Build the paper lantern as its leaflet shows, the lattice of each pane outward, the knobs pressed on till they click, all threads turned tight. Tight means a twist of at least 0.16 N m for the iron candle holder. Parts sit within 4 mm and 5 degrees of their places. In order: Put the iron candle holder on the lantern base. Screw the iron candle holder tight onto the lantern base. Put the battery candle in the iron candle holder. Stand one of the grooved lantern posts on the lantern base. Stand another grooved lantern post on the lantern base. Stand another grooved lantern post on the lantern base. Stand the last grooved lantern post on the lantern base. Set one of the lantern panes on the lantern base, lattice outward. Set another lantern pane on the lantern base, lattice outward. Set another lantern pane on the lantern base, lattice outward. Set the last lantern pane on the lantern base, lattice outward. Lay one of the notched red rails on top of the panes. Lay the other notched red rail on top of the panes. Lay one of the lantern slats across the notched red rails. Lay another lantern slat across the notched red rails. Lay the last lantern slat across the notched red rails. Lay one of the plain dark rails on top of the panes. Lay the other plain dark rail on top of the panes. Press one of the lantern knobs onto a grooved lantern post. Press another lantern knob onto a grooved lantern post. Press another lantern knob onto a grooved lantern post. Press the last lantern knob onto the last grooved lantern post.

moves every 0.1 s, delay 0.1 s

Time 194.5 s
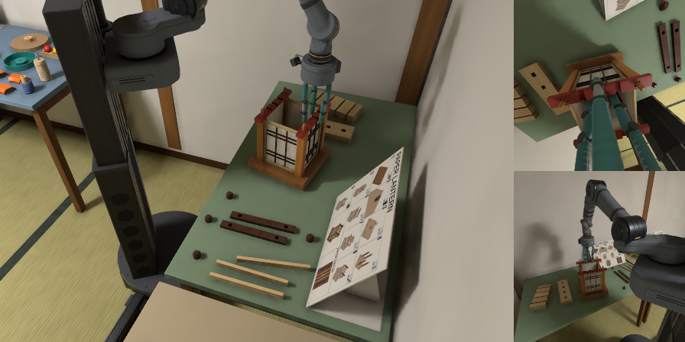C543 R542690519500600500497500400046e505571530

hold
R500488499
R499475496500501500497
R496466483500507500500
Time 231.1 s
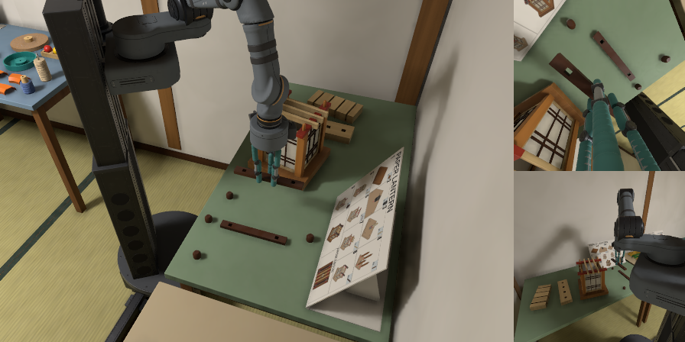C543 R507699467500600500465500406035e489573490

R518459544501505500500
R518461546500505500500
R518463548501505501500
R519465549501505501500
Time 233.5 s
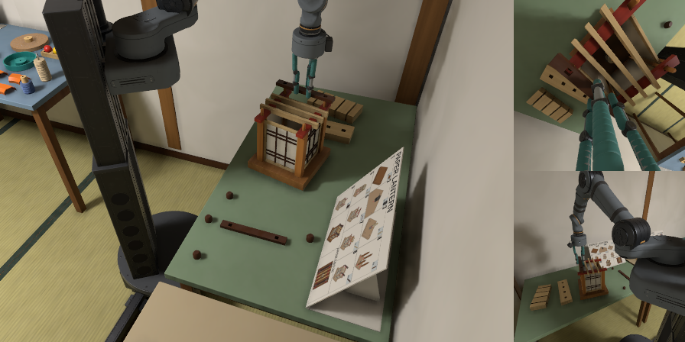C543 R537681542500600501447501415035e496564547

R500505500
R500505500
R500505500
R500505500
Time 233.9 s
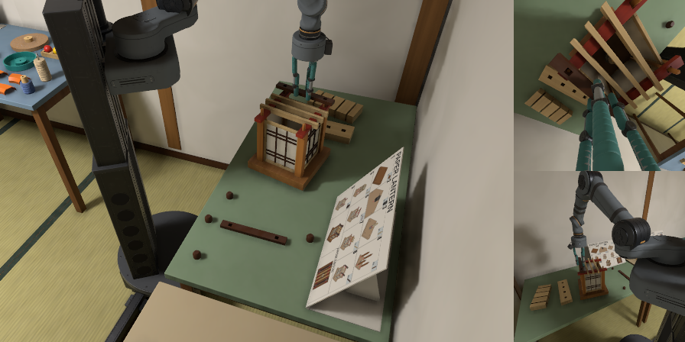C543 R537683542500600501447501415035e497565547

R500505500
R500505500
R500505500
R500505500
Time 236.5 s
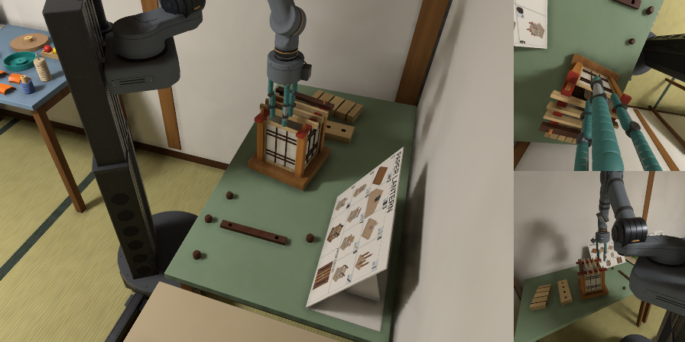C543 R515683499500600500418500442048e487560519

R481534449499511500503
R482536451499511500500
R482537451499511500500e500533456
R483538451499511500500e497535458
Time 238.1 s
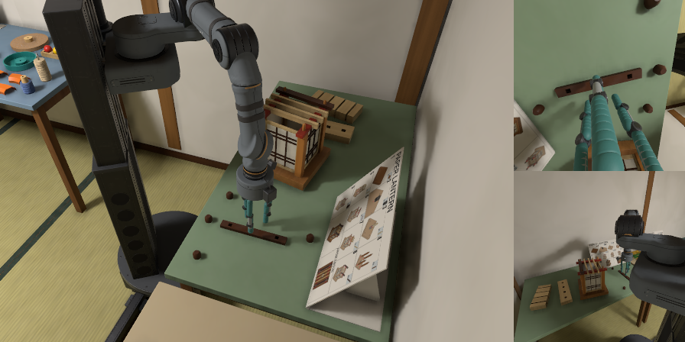C543 R496734447500600500402499481051e485606469

R499518500
R499521500500500499500
R500519499
R500513499
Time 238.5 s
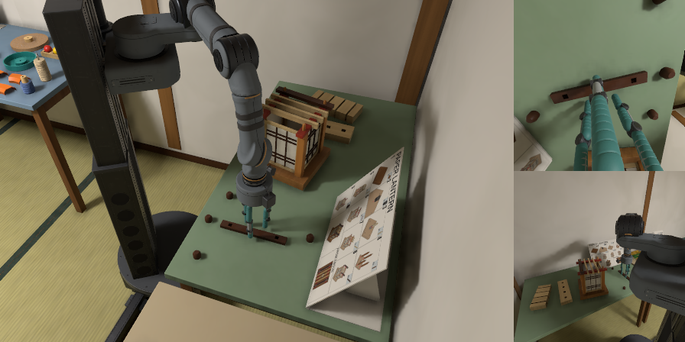C543 R496742447500600500402500481051e486613468

R500507500
R500503500
hold
hold
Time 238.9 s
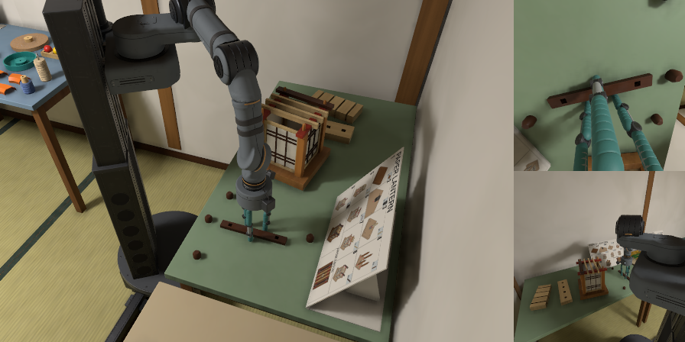C543 R496744447500600500402500481051e486615468

R500500500500500500460
R500500500500500500460
R500500500500500500460
R500500500500500500460
R500500500500500500460
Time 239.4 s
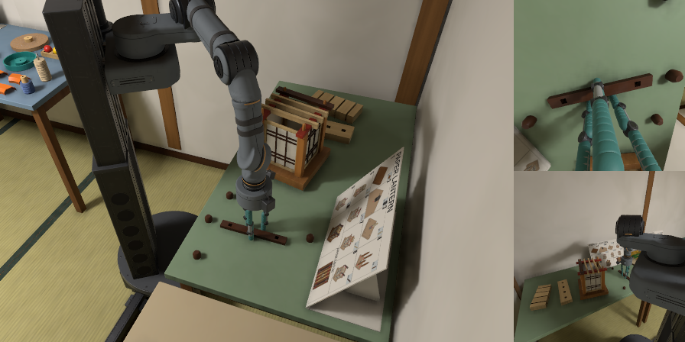C543 R496744447500600500402500481036e486615468

hold
hold
hold
hold
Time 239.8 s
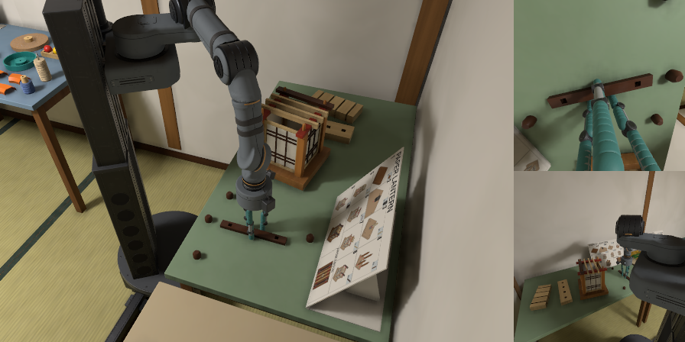C543 R496744447500600500402500481035e486615468

hold
R500486502
R501471505500501500500
R506458515500504500500
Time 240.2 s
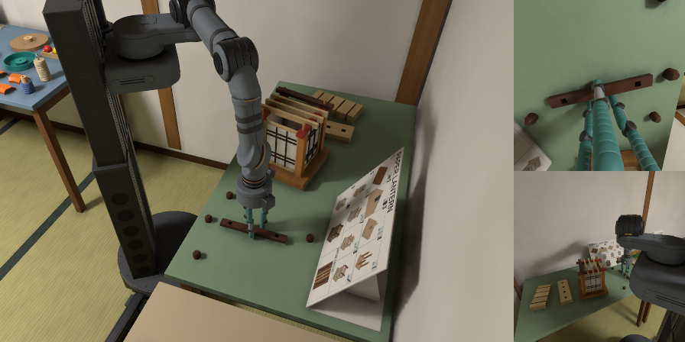C543 R496738448501600499402501481035e485609469

R509452526501506501500
R511448533501507501500
R511448537501508501500
R512449539501508501500
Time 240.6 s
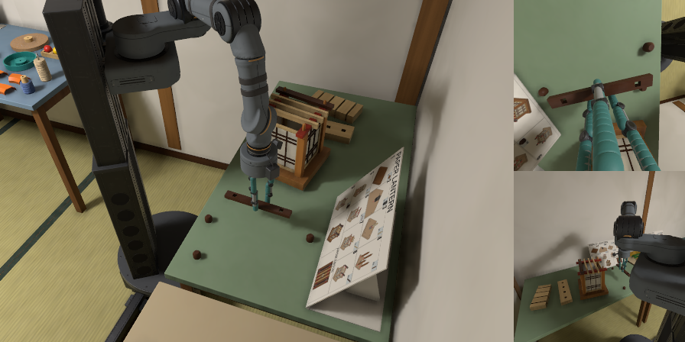C543 R501716461501600499400501491035e487588482

R512451541501506501500
R514454544501505501500
R515456546501504501500
R516459548
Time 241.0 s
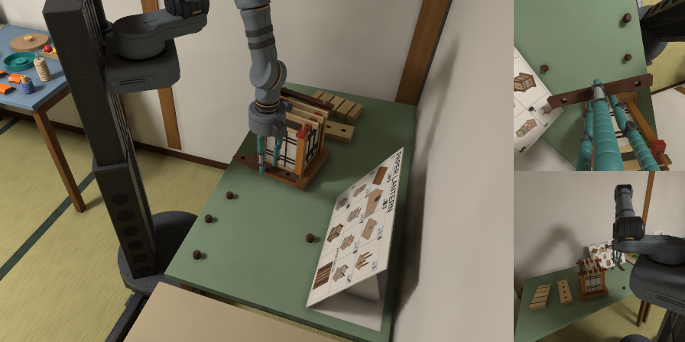C543 R507696479501600499400501499035e487570501

R517461549501502501500
R518462551
R518464551501501500500e493479545
R517470550501501500500e492485542
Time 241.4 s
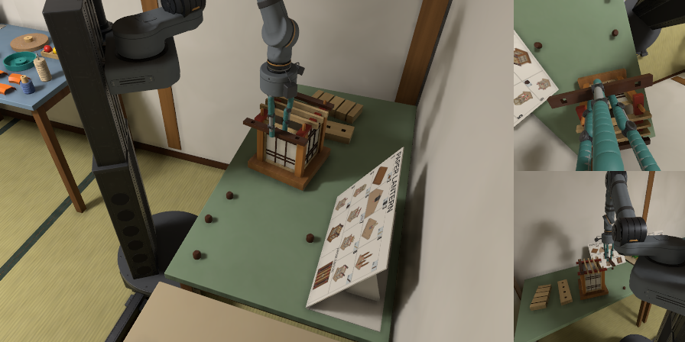C543 R514680500500600499400500501035e485558521

R515479545
R510499529501501501500
R505515512
R503515502
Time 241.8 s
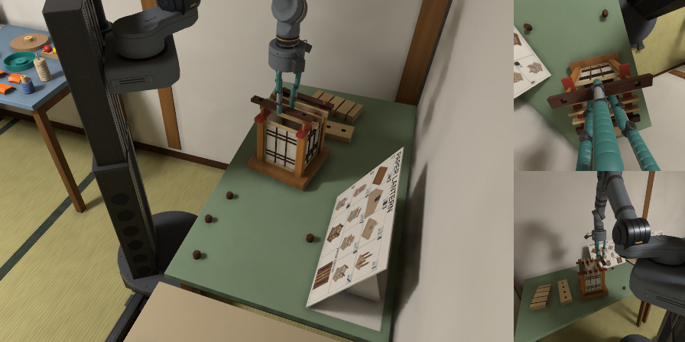C543 R518678513499600500400499503035e486558530

R501505500500500499500
hold
hold
hold
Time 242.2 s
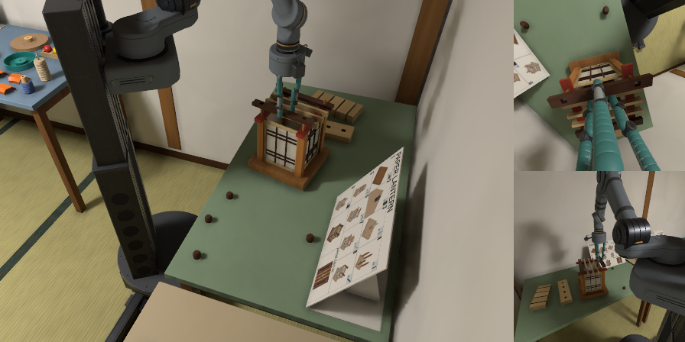C543 R518679513500600500400500503035e486558530

hold
R500501500
R501503501
R501505501
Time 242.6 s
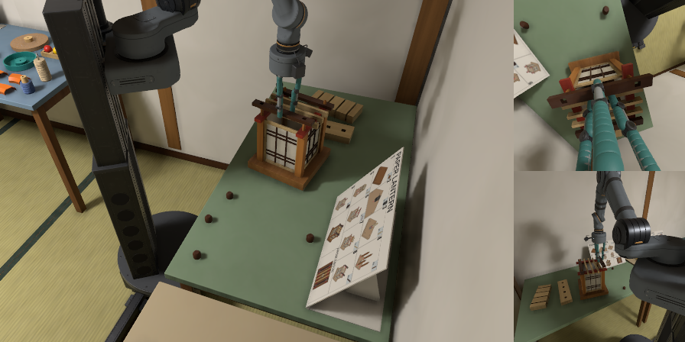C543 R519679513500600500400500503035e486559530

R501505501
R501505500
R500505500
R500505500
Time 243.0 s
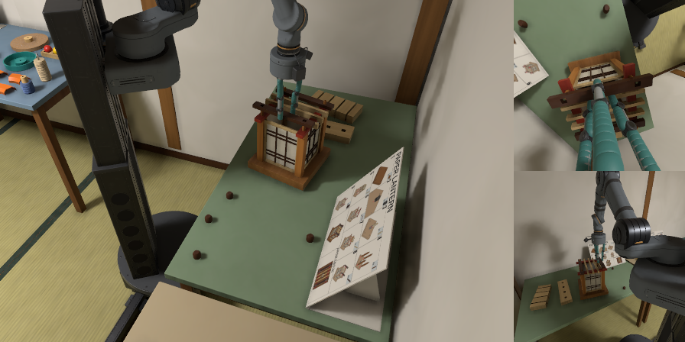C543 R519682513500600500400500503035e487560530

R500506500
R500506500
R500505500
R500505500
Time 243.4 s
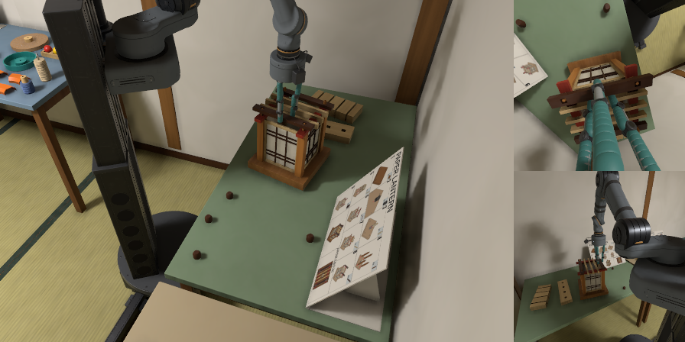C543 R519684513500600500400500503035e488562529

R500505500
R500505500
R500505500
R500504500
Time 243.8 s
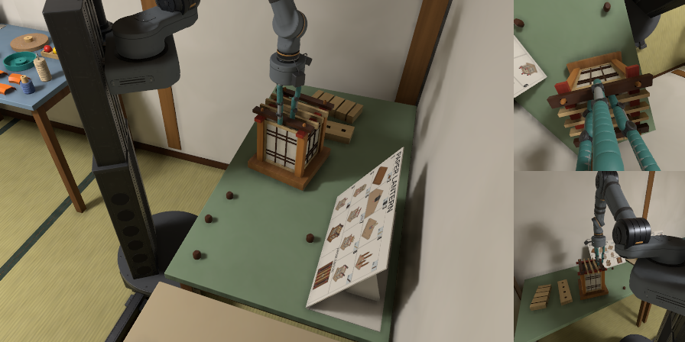C543 R519686513500600500400500503035e489563528

R500502500
hold
hold
R500501500500500500510
R500501500500500500509
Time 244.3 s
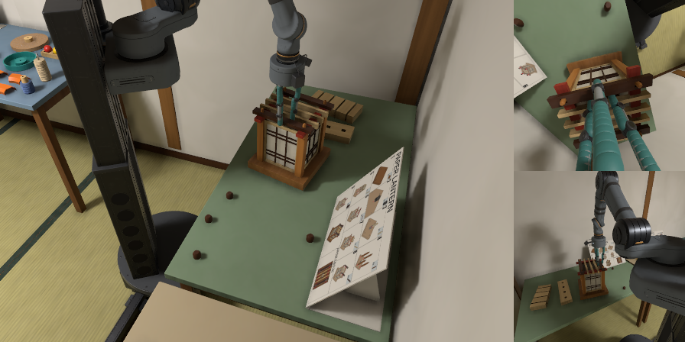C543 R519687513500600500400500503035e490564528

hold
hold
hold
hold
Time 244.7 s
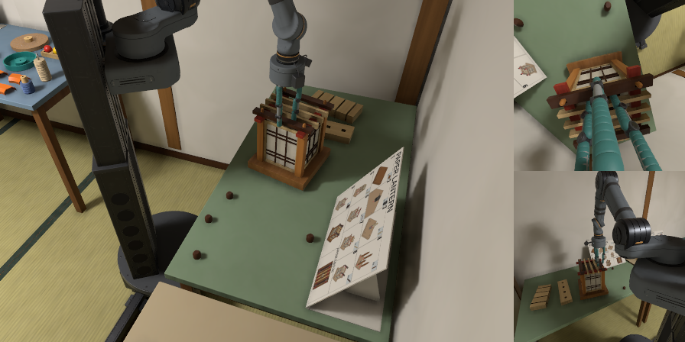C543 R519687513500600500400500503044e490564528

R500488500
R497478497
R485476486
R472483474501500501497
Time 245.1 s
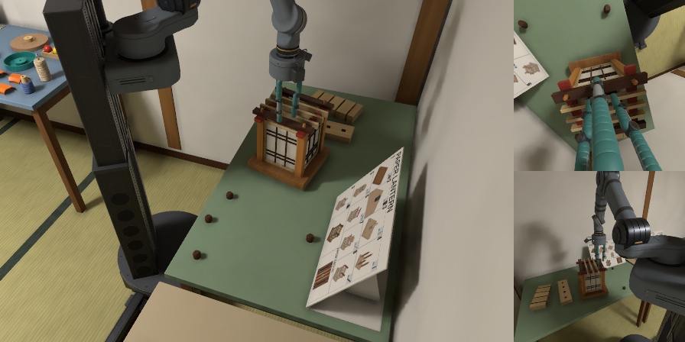C543 R517680511500600499400500503044e485558528

R464501466
R462522463
R465539468
R469548474
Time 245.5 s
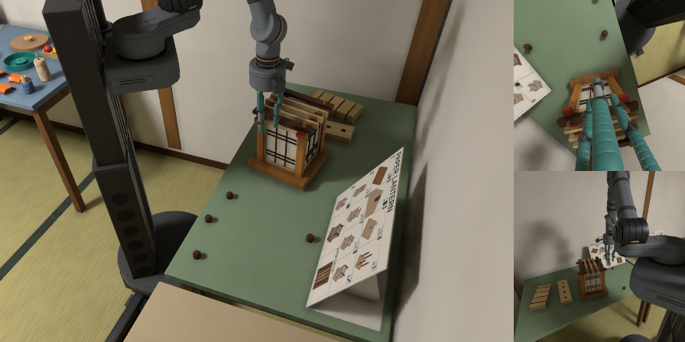C543 R501687496500600501400500503041e481561515

R471552478
R471553480
R468552482
R466550485
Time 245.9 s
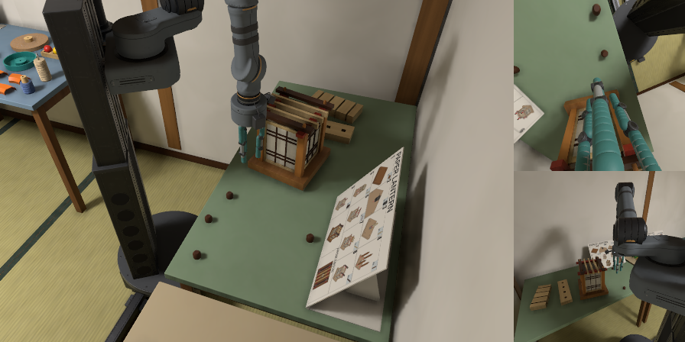C543 R488710488499600501400499503041e481578497

R468550488
R472549491e487546472
R482541495e493539475
R493532497
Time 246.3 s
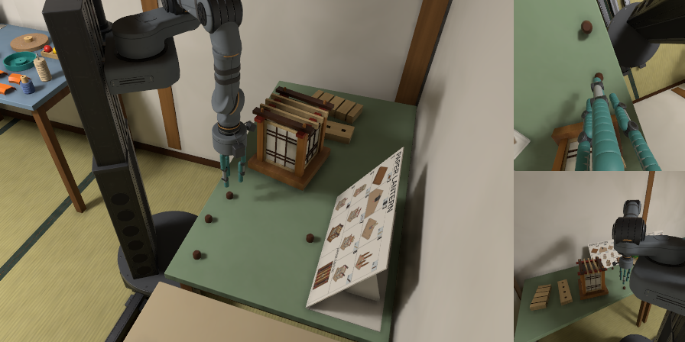C543 R476730484500600501400500503041e476596484

R500519500
hold
hold
hold
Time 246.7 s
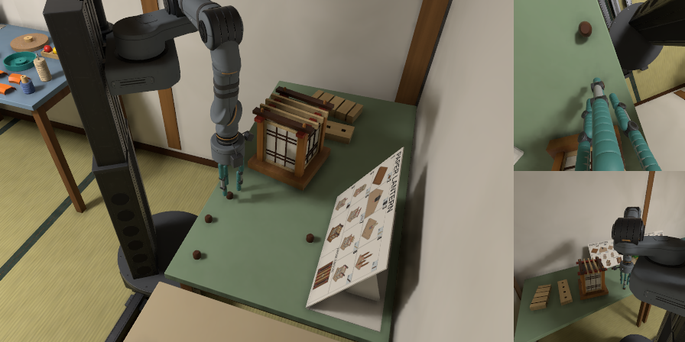C543 R476734484499600500400499503041e477601483

R498508500
R497516500500500499500
R498519500
R500517499
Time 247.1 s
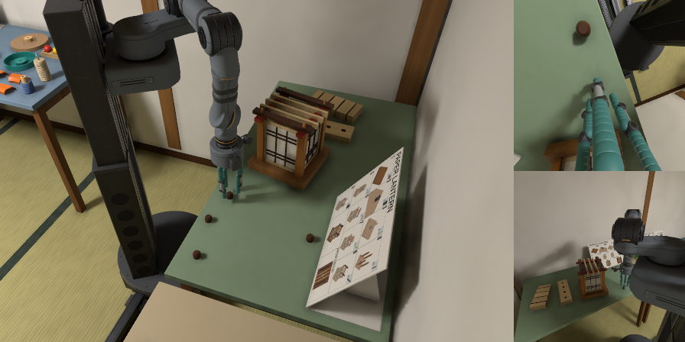C543 R475740484500600500400500503041e476606482

R500513500
R500507500
R500503499
R500501500
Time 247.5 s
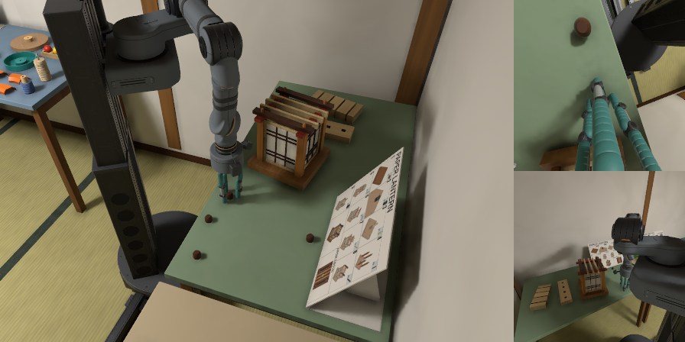C543 R475744484500600500400500503041e476610481

hold
R500500500500500500460
hold
hold
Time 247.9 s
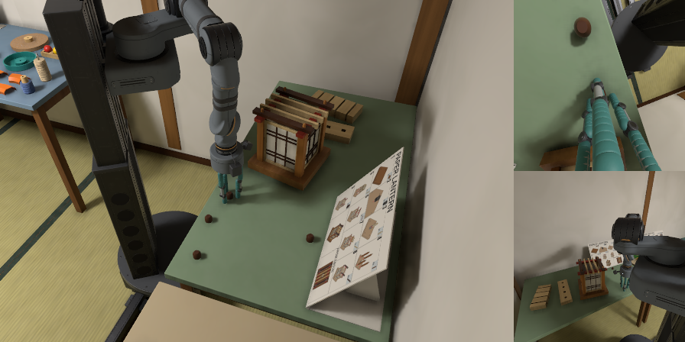C543 R475744484500600500400500503034e476610481

hold
hold
hold
hold
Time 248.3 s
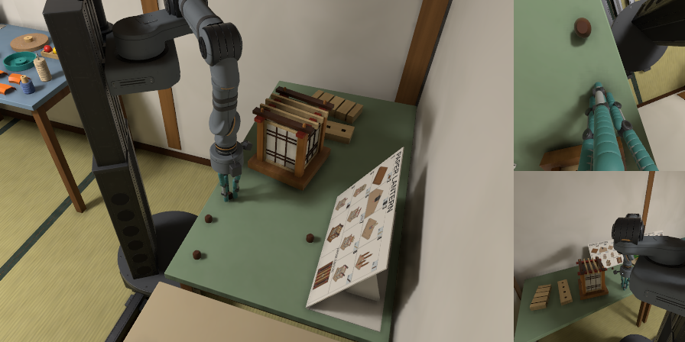C543 R475744484500600500400500503022e476610481

hold
hold
hold
R502487501
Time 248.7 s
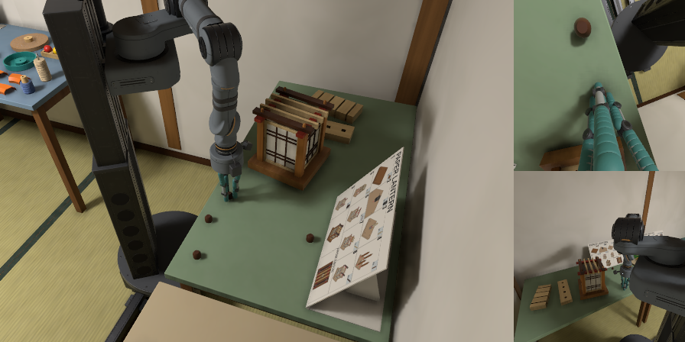C543 R475744484500600500400500503021e476610481

R505472501
R513458501
R520449504
R525444508
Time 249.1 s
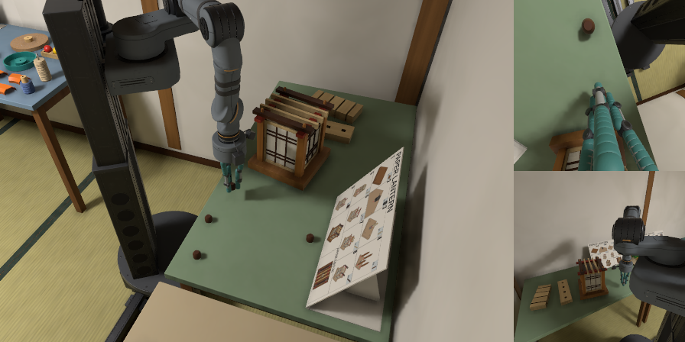C543 R480727484501600500400501503021e479594487

R526444512
R522445518
R518446524
R513451526
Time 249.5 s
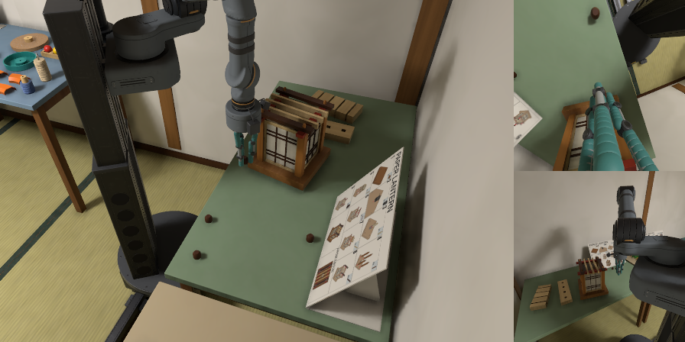C543 R490703491501600499400501503021e483571500

R511455527
R511460526501500501500
R511465527e507465520
R511469528e508467516
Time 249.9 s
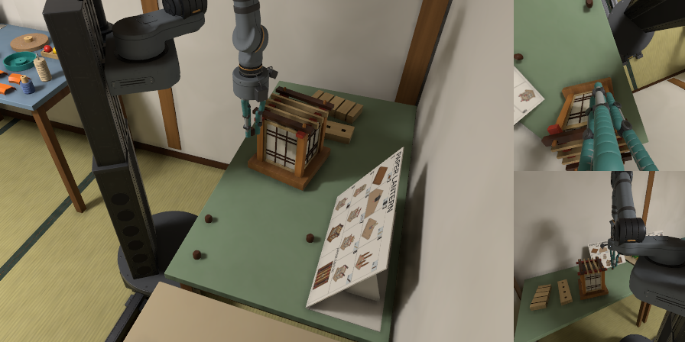C543 R495686503500600499400500503021e483555514

R515469532e493473532
R518468542e480483550
R522472553e482491554
R527479556
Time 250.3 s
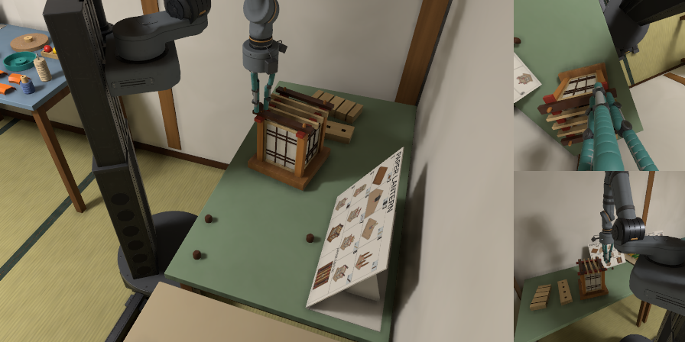C543 R502673519500600500400500503021e477547532

R531489555
R532496554
R530502554
R528509554
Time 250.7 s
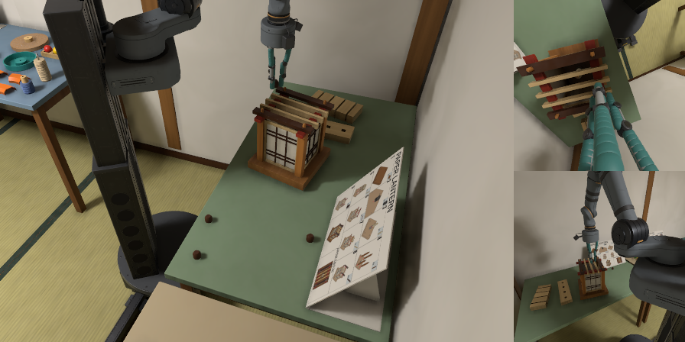C543 R515670542499600499400499503021e480549548

R523517542
R513523522
R505520506
R501510500
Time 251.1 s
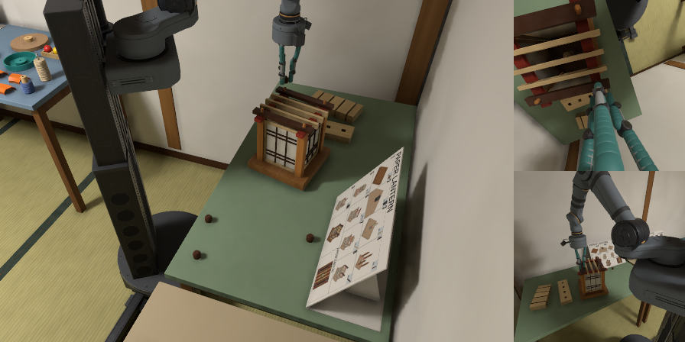C543 R522678554499600500400499503021e488556554

hold
hold
hold
R501505499e507500500
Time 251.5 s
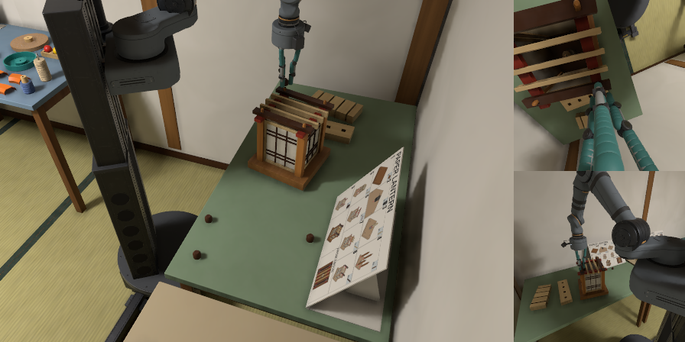C543 R521679554500600500400500503021e488556554

R501508498e510502499
R501510498
R500510500
R500508500
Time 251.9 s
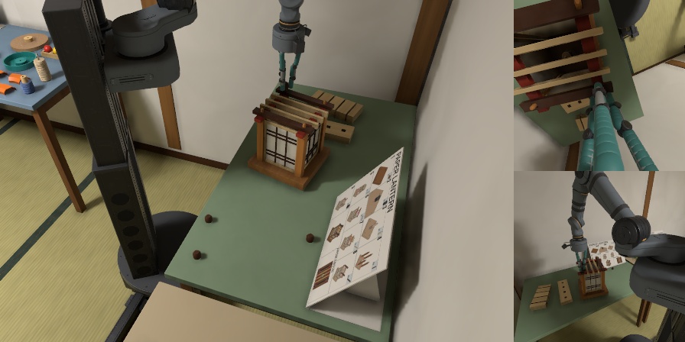C543 R522683553500600500400500503021e492558554

R500507500
R500506500
R500508500
hold
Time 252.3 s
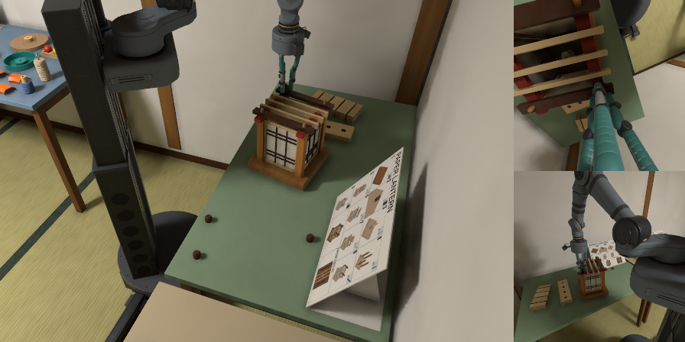C543 R522684553500600500400500503021e493558554

hold
hold
R500504500
R500501500500500500511
hold
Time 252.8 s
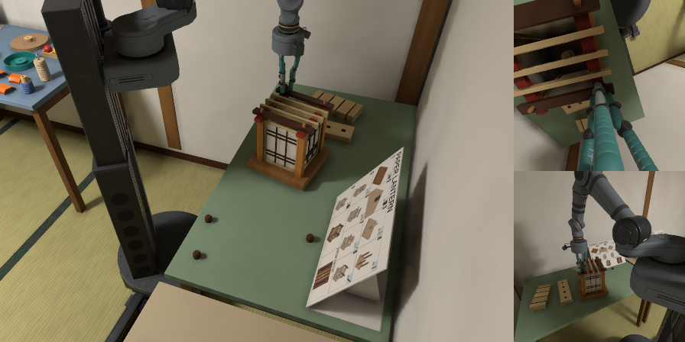C543 R522684553500600500400500503021e492558553

hold
R499499500
hold
hold
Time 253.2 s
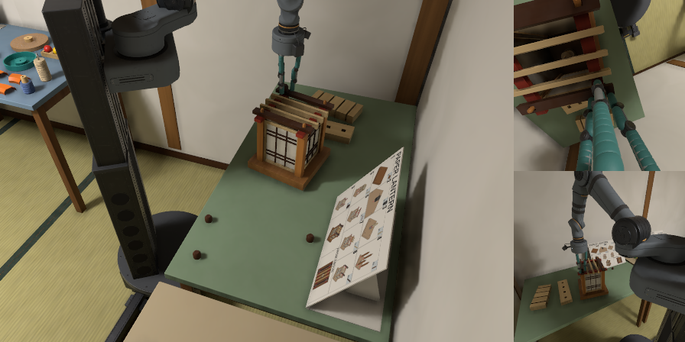C543 R522684553500600500400500503032e492558553

hold
R500490500
R500479499
R501472490
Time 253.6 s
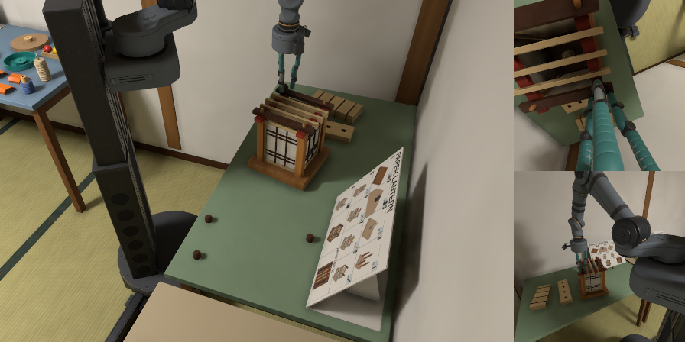C543 R522680553500600500400500503032e490555553

R502472478500499500503
R504479460
R506488446500498501500
R507496439500498501500
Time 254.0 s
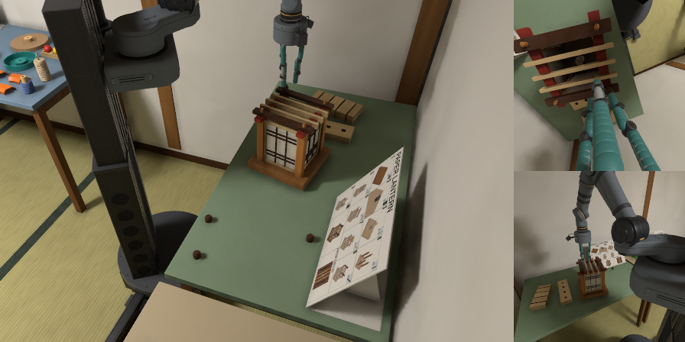C543 R523670538500600500400500501035e487550544

R508500438500497501500
R507504438500497500500
R507506438499496500500
R507510439499496500500
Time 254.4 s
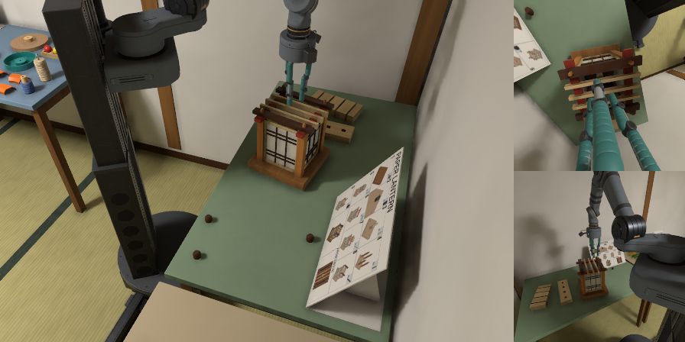C543 R526672511500600500400500496035e491552526

R508513441499495500503
R509520443499494500500
R509526446500493499500
R509531448500492499500
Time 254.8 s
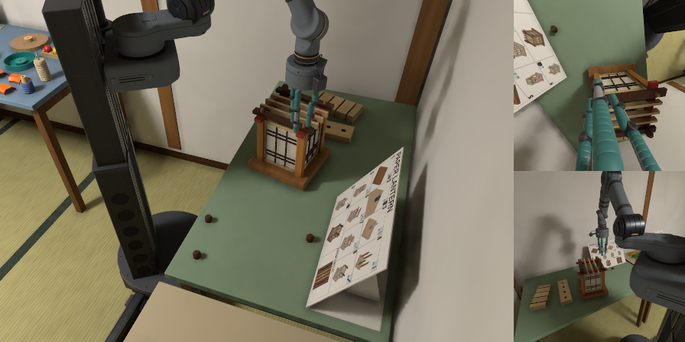C543 R530680487499600500401499487038e498560507

R509535450499491499500
R510539453499490499500
R510541456499490499500
R510543457499490499500
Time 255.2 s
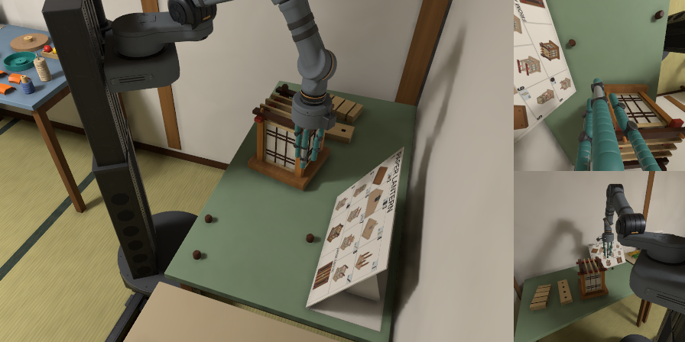C543 R533696466499600500404499473038e505576489

R510544459499489499500
R510546460499489498500
R510547462499490498500
R509549466499492498500
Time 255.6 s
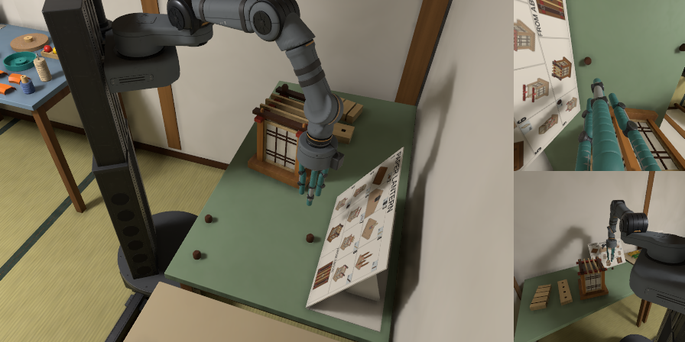C543 R537716448499600500409499459038e508597474

R508548472499493499500
R505541484
R503531494499498498500
R503516500
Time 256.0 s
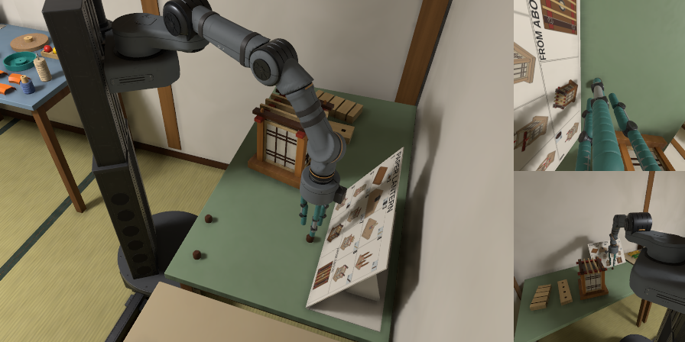C543 R538733440499600500412499453038e507617467

hold
R502500500
hold
R500502500
